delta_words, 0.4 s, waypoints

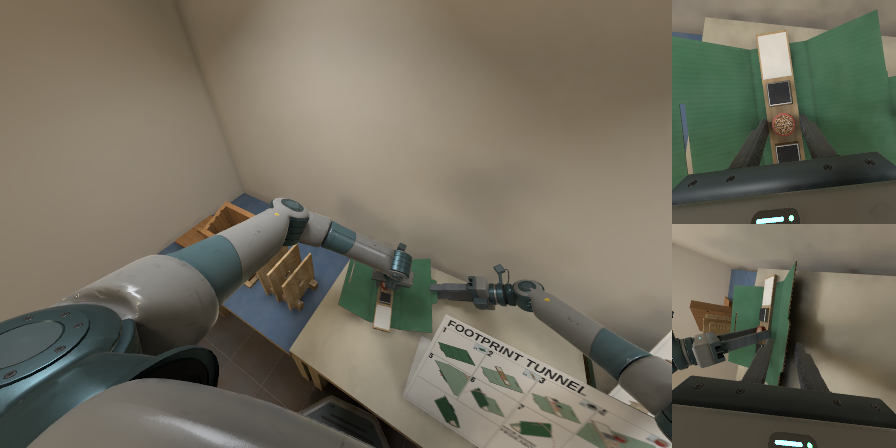R 361 753 390, -74 58 35, 56 81 -15, 39. L 195 791 436, 7 96 28, 97 0 -26, 57. Base. Camera 811, 0 72 70, 100 0 0

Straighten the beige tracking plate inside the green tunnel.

R right 0 L right 4 up 3 near 1 tipaway 0 close 10 B500500500
